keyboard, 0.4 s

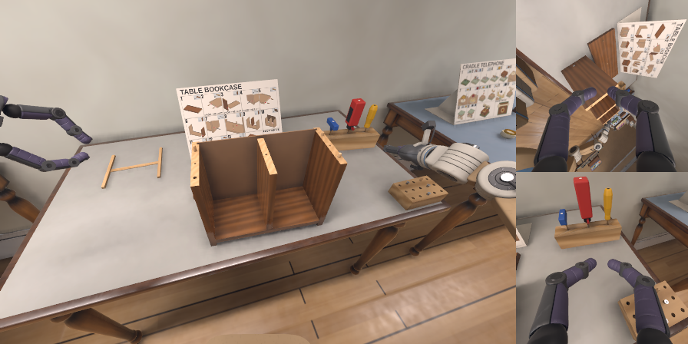R 444 403 526, 7 49 87, 99 3 -10, 16, tips 0 -17 146, 0 16 147. L -329 229 302, 42 74 52, 0 -57 82, 16, tips 0 16 146, 0 -16 146. Base. Head 0 44. Camera 587, 0 70 72, 100 0 0

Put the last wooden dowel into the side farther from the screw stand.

R> d85 f43 s20 k6 e5
